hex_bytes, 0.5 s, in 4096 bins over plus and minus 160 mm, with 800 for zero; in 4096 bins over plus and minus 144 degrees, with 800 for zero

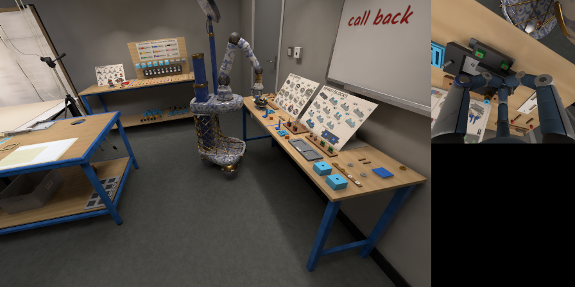R 346 588 1688, 0 100 2, -13 -2 99, 6, tips 0 -10 133, 10 6 133, -10 6 134. Base. Camera 1392, -5 53 85, 100 9 0

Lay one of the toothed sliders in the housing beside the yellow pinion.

7FD80F86E81A7FE806FFF800800800800800800800800800800800800
